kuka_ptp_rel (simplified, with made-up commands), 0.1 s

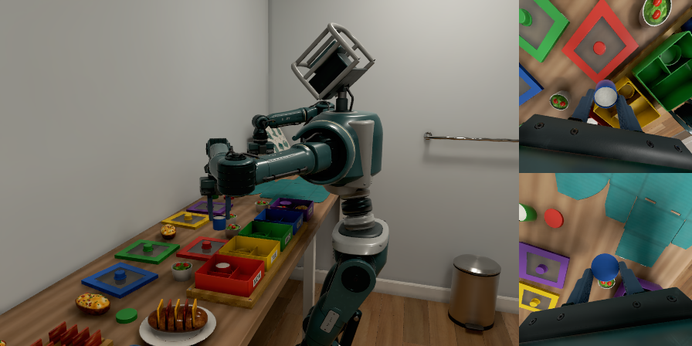R joints 115 68 -117 109 -82 83 -85, 420 -336 147, 0 1 -100, -84 -55 -1, 47. L joints 85 66 -84 128 -91 93 4, 353 253 133, 1 1 -100, -85 -53 -1, 40. Torso joints 450. Base. Camera -167 1383 553, 32 -92 -23, -95 -32 -1

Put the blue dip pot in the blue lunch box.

R: GRIP(37.6)
L: PTP_REL {A1 0.01, A2 -5.21, A3 0.30, A4 0.92, A5 0.03, A6 0.50, A7 6.52}
L: GRIP(39.1)
